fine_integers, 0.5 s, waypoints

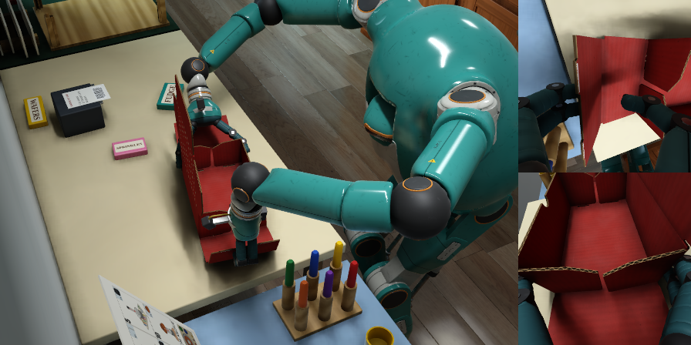R 527 -94 48, -1 85 -53, 100 -2 -6, 126, tips 0 -88 136, 12 79 142, -12 80 143. L 521 223 75, 6 -25 -97, 1 -97 25, 37, tips 0 27 129, 12 -27 131, -12 -27 131. Base. Camera 672 1051 1039, -17 -72 -67, -98 22 1
52690,-9395,4765,-16367,-15499,-8467,12610,0,-8816,13642,1151,7936,14209,-1152,8001,14305,52116,22320,7502,28877,204,901,3664,0,2700,12935,1151,-2683,13074,-1152,-2665,13074,0,0,0

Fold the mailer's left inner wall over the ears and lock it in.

52666,-9377,4741,-16360,-15511,-8457,12610,0,-7248,14396,1152,6807,14667,-1151,6008,14993,52297,15029,13166,28822,-44,2879,3567,0,2734,12917,1151,-2562,13036,-1152,-2560,13074,4,-8,0
